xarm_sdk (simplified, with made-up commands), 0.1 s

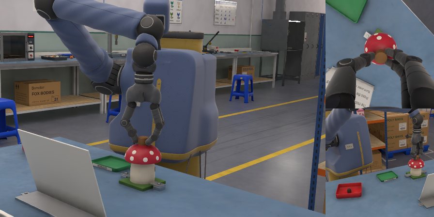R 634 229 954, 0 1 -100, -27 96 1, 23, tips 0 -23 176, 15 22 178, -15 23 178. Camera 1955 883 1309, -90 -40 -17, -41 91 3
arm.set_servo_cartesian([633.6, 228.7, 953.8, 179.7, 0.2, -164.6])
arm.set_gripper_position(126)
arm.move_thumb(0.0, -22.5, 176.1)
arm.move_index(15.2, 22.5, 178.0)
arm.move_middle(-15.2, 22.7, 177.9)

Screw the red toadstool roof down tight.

arm.set_servo_cartesian([632.3, 228.4, 956.9, 180.0, -0.2, -189.1])
arm.set_gripper_position(42)
arm.move_thumb(0.0, -9.5, 171.1)
arm.move_index(15.2, 11.5, 174.0)
arm.move_middle(-15.2, 11.7, 173.9)
